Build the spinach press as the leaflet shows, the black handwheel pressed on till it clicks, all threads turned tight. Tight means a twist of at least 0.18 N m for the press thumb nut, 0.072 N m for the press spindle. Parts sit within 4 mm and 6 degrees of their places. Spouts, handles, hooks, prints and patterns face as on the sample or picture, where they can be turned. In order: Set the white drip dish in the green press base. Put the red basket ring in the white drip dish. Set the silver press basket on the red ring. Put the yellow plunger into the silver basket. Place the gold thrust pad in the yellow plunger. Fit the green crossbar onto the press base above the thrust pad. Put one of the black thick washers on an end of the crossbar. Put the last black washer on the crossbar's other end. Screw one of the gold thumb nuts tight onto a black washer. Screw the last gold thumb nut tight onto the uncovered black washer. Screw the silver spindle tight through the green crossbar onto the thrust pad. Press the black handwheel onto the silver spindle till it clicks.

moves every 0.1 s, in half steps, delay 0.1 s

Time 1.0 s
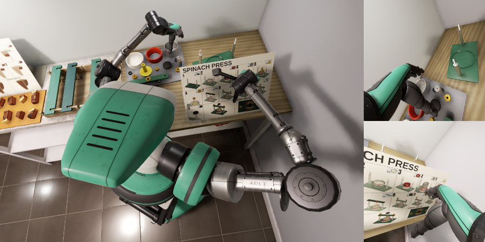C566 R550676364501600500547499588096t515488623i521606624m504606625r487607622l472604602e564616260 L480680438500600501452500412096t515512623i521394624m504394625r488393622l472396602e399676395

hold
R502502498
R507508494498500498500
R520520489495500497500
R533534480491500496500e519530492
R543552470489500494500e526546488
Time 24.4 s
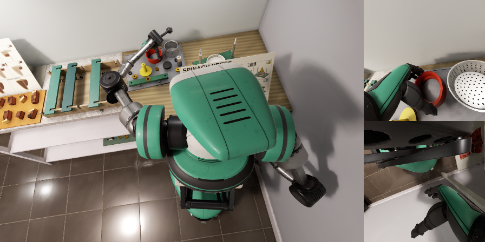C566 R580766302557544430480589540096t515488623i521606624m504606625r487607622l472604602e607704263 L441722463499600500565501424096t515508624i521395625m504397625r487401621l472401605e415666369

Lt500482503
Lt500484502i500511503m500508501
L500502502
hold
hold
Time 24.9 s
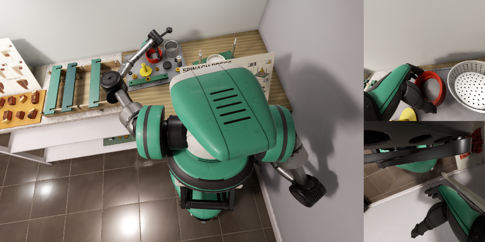C566 R580766302557544430480589540096t515488623i521606624m504606625r487607622l472604602e607704263 L441722463499600500565501424095t515507624i521396625m504397625r487401621l472401605e415666369

hold
L500488500
L498472500e496482499
L500444500
L502422499
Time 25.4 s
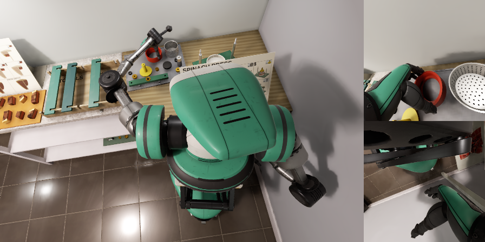C566 R580766302557544430480590540096t515488623i521606624m504606625r487607622l472604602e607704263 L440718463499600500565501424095t515507624i521396625m504397625r487402621l472401605e415665369

L512402495500504500500
L525396491500508500500
L546402488500520500500
L568416483498532500500e507466504
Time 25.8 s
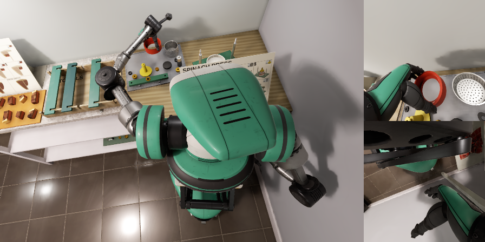C566 R580766302557544430480590540096t515488623i521606624m504606625r487607622l472604602e607704263 L446696462500600501559501420095t515507624i521396625m504397625r487402621l472401605e415657369

L583434479500538500500e507470504
L594446477500538500500
L601464475500538500500
L603470475500538500500
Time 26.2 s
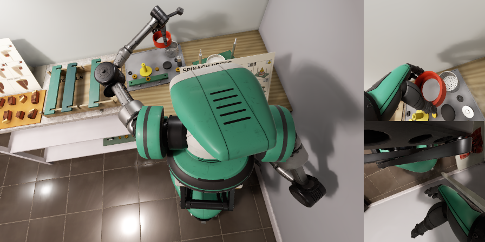C566 R580766302557544430480589540096t515488623i521606624m504606625r487607622l472604602e607704263 L465685457499600500535501406095t515507624i521396625m504397625r487402621l472401605e417653371

L605478476500538500500
L605480476500538498500e529490517
L607482474500538498500e533488518
L605482474500538500500e539490519
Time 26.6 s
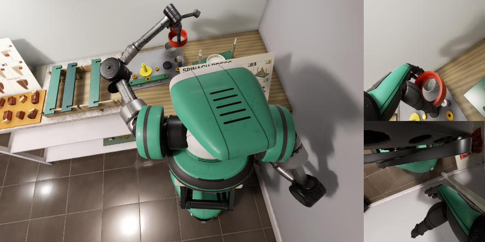C566 R580766302557544430480589540096t515488623i521606624m504606625r487607622l472604602e607704263 L487681452500600501508501400095t515507624i521396625m504397625r487402621l472401605e424651375

L607484474500540500500e542494520
L607484474498540500500e545494519
L605484474500538498500e549496520
L605484476500538498500e553494519
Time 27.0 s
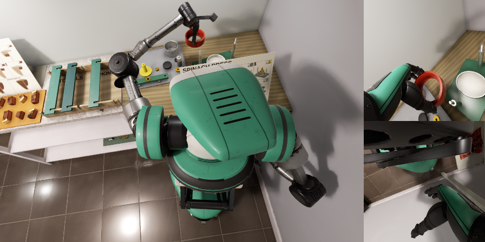C566 R580766302557544430480590540096t515488623i521606624m504606625r487607622l472604602e607704263 L510678447500600500480500402095t515507624i521396625m504397625r487402621l472401605e434650379

L605498474500538500500e555500517
L601514475500536500500e554506515
L581546480500530498500
L556578489500520498500
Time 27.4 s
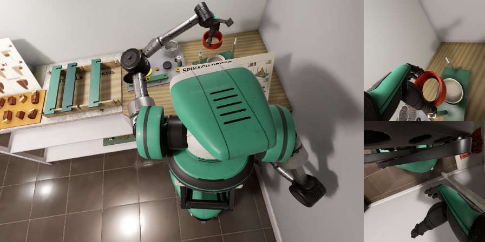C566 R580766302557544430480589540096t515488623i521606624m504606625r487607622l472604602e607704263 L530681442500600501455500411095t515507624i521396625m504397625r487402621l472401605e445651383

L528602496500510498500
L508606500
L498600501e490542498
L498584500e494532499
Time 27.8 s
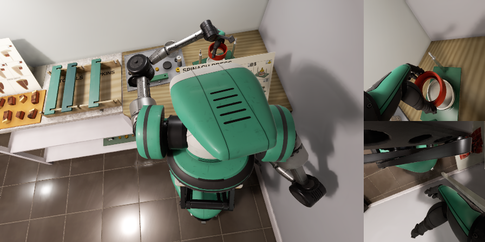C566 R580766302557544430480590540096t515488623i521606624m504606625r487607622l472604602e607704263 L534703441500600500451501413095t515507624i521396625m504397625r487402621l472401605e445661383

L498560500
L500540500
L500516502
hold
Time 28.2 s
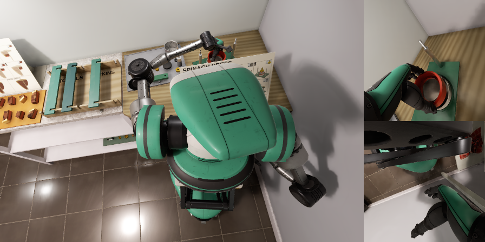C566 R580766302557544430480589540096t515488623i521606624m504606625r487607622l472604602e607704263 L534712441501600500451501413095t515507624i521396625m504397625r487402621l472401605e444665383

hold
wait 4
L500496498
hold
hold
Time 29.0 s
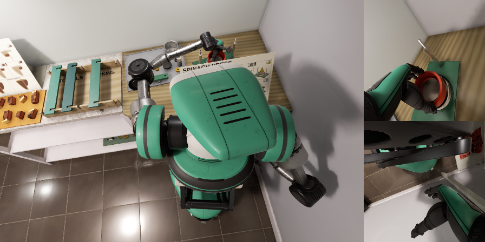C566 R580766302557544430480589540096t515488623i521606624m504606625r487607622l472604602e607704263 L534712441501600501451501413095t515507624i521396625m504397625r487402621l472401605e444665383

hold
L500502500
L500506500501500502500
L500510500
L500512500
L500518500
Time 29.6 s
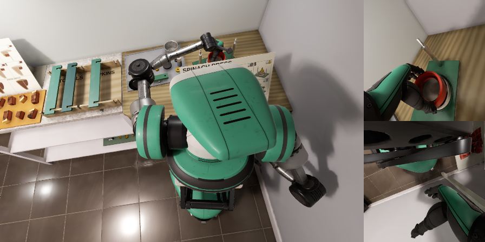C566 R580766302557544430480589540096t515488623i521606624m504606625r487607622l472604602e607704263 L534714441500600501451501413095t515507624i521396625m504397625r487402621l472401605e445666383

L500520500
L502522500
L502520500
hold
